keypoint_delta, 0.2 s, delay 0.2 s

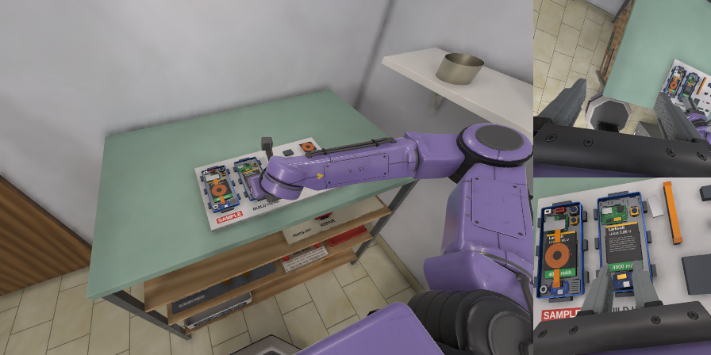R -20 482 405, -27 78 56, 90 0 43, 29. L -485 145 217, 6 94 32, 82 -23 52, 94. Base. Head -22 48. Camera 529, 0 74 67, 100 0 0

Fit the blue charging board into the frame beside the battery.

R495502497512501508506501500 L500500500 E500500
